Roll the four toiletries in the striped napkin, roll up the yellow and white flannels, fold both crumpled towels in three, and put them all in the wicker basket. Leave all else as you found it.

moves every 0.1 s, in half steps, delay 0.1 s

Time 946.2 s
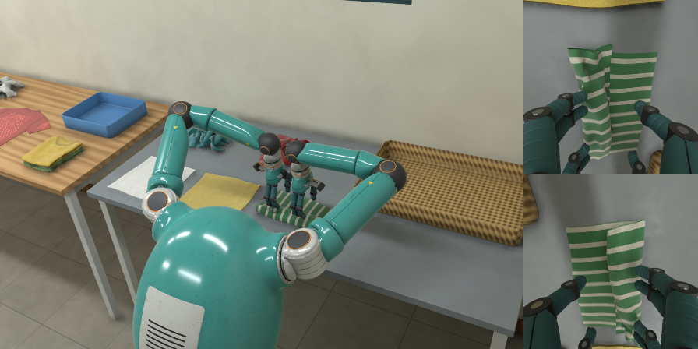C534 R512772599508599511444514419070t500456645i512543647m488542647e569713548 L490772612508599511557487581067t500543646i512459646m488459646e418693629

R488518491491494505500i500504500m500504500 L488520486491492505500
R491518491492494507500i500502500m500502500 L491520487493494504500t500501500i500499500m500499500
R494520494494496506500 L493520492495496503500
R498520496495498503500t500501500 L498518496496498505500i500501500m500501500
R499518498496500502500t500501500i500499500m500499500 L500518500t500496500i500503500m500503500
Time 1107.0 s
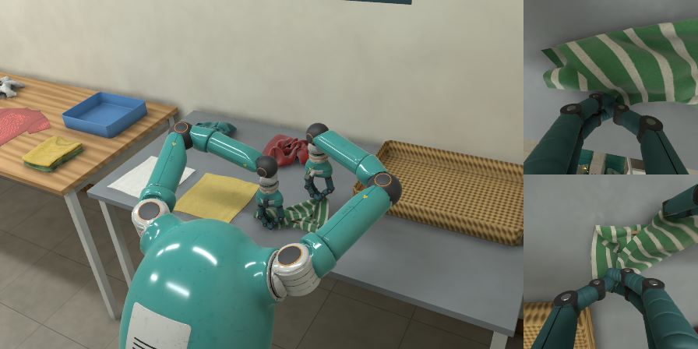C534 R523763599500600500414500550000t500497642i512502643m488507645e562713535 L482783593498600501594502465000t500500643i512499645m488498645e416707622

hold
L500502500t500485491i500514493m500514493
L499498498t500494497i500506497m500506497
L497494495t500511502i500491501m500491501
L494490494t500509502i500494501m500495501
L493488495t500513502i500489501m500490501
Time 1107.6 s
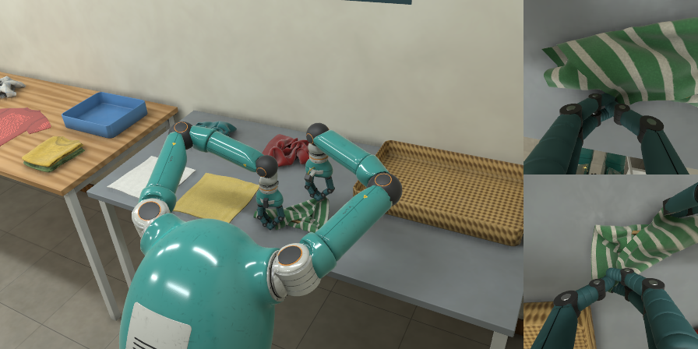C534 R523763599500600500414500550000t500497642i512502643m488507645e562713535 L482783592498600501594502465000t500504644i512496646m488495646e416706621

R500498500 L494488494t500507502i500495501m500496501
L494488494t500509500i500491500m500490500
R500496500 L494488497t500503500i500497500m500497500
R497494499 L489488501500492500500t500508500i500491500m500491500
R495492498 L485486506500480500500t500501500i500498500m500498500
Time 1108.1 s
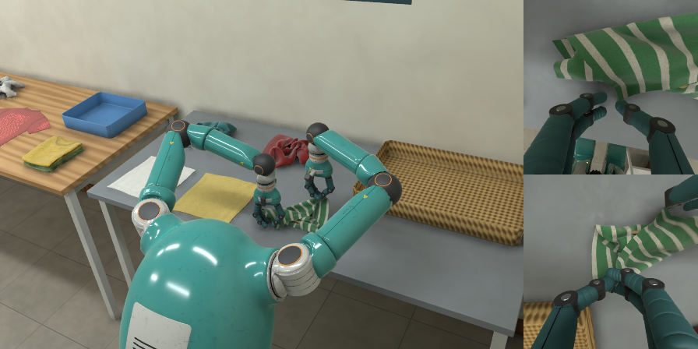C534 R523762599500600500414500550000t500497642i512502643m488507645e562712535 L480779591498600501594502466013t500516646i512486647m488486647e414705621

R493492499 L482486510500470500500t500507500i500493500m500492500
R493490499 L482488512500466500500t500501500i500499500m500499500
R493488499 L481488515500466500500t500506500i500494500m500494500
R491486500 L479488516500466500500t500501500i500499500m500499500
R491486500 L479488516500466500500t500505500i500495500m500495500e471486497
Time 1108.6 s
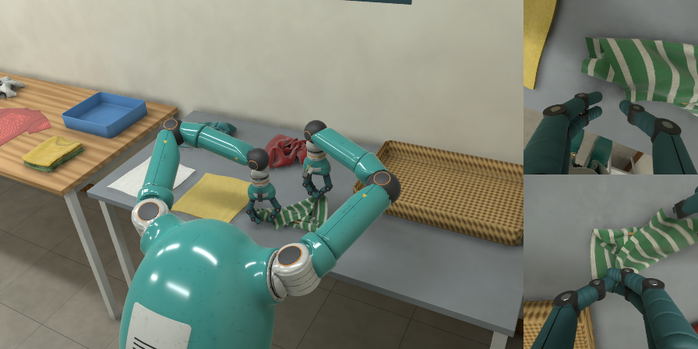C534 R521759599500600500414500550000t500497642i512502643m488507645e561711535 L474775594499600500600502497027t500523646i512478647m488479647e407702621

R491486500 L481488515499464498500t500501500i500499500m500499500
R492488498 L481488515499464498500t500504500i500496500m500496500
R492488498 L479488516500466500500t500501500i500499500m500499500
R490486499 L481488515500466500500t500503500i500497500m500496500
R491486500 L481488515500466500500t500501500i500499500m500499500
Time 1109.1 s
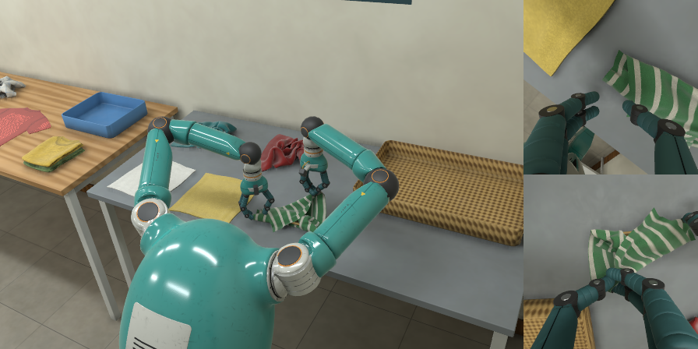C534 R519756599500600500414500551000t500497642i512502643m488507645e560709536 L470772598499600500597501526033t500526646i512476647m488476647e399700621

R491488500 L479488516500464500500t500503500i500497500m500497500
R491488500 L481488515500464500500t500501500i500499500m500499500
R490486499 L481488515500466500500t500503500i500497500m500497500e476488493
R492486498 L481488515500466500500t500501500i500499500m500499500
R493486499 L481486515500466500500t500503500i500497500m500497500
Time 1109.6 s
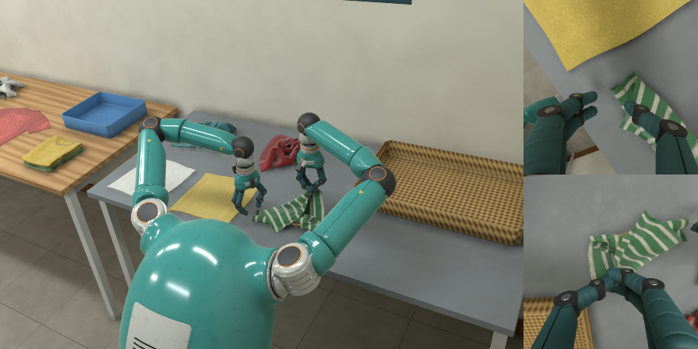C534 R517752598500600500414500550000t500497642i512502643m488507645e558707537 L464769602500600500583500556039t500529646i512473647m488473647e392698619

R491486500 L479488516500466500500t500501500i500499500m500499500
R493490499 L482490512500470500500t500502500i500497500m500497500
R495492498 L487492509500478500500m500498500
L494494506500488500500
hold
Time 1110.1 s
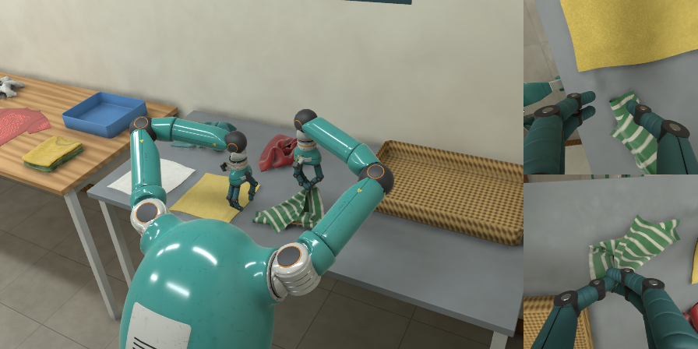C534 R515749598500600500414500551000t500497642i512502643m488507645e557706538 L460766606500600500565500576044t500531646i512470647m488470647e387697619

hold
L500500500500500500500
hold
hold
hold
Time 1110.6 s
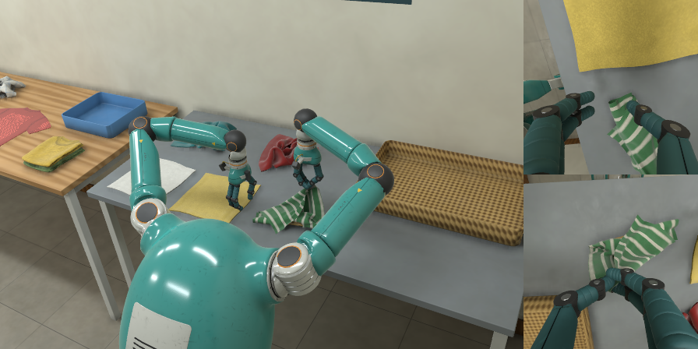C534 R515749598500600500414500551000t500497642i512502643m488507645e557706538 L460766606500600500565500576045t500531646i512469647m488470647e387697618

hold
hold
hold
hold
hold
hold
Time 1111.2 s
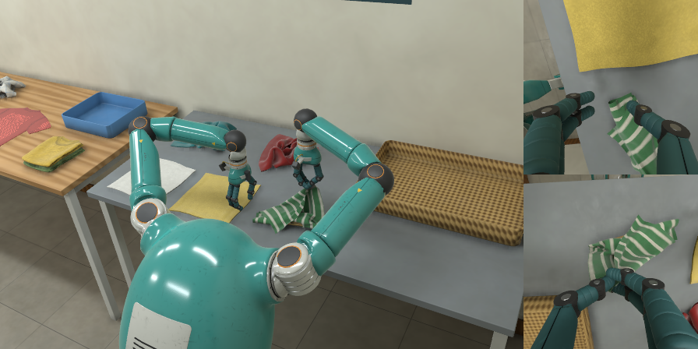C534 R515749598500600500414500551000t500497642i512502643m488507645e557706538 L460766606500600500565500576045t500531646i512469647m488470647e387697618

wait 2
R498496501502500499500 L496500502
R496492502504500498500 L492500502500498500500t500501500
R494490501507500496500 L488498504
R491488500509500495500 L485496506500498500500
R492486502509500495500 L484496504500498500500
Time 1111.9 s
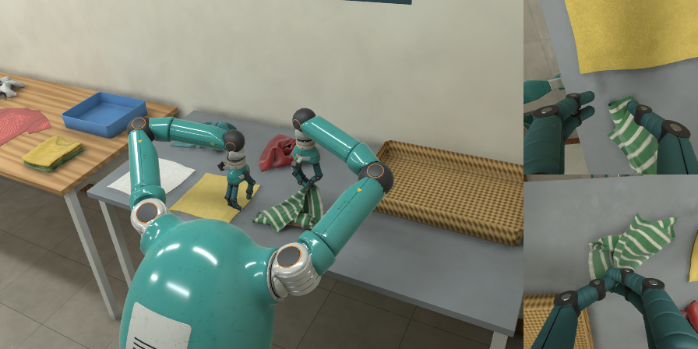C534 R514748599502600503414500550000t500497642i512502643m488507645e557705537 L458766606500600500564500577045t500532646i512469647m488470647e384698618

R494486501509500495500 L484496504500498500500i500499500m500499500
R494486501511500494500 L482496505500498500500
R492486502511500494500 L482496505500496500500
R492486502509500495500 L482496505
R492486502509500495500e494482497 L485496506500498500500t500501500m500499500
